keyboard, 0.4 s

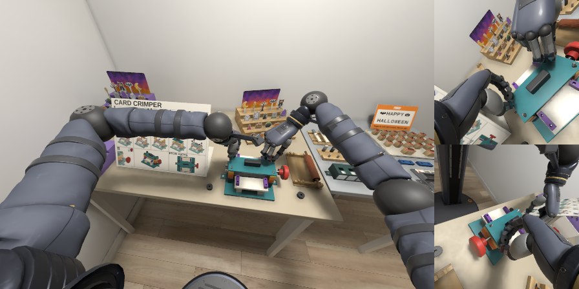R 211 402 374, -1 100 -3, -94 -2 -34, 18, tips 15 31 124, 23 65 125, 6 62 125, -10 43 56, -22 42 51. L 60 401 392, 2 100 2, -39 2 -92, 18, tips 15 -30 124, 23 -64 125, 6 -62 125, -10 -43 56, -22 -42 51. Base. Camera 522, 0 67 74, 100 0 0

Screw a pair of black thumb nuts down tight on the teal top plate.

R> f3 x15 thumb -1 -4 2 index 0 3 1 middle 0 2 1 L> f2 w1 x15 thumb 0 4 2 index 1 -2 0 middle 0 -2 1
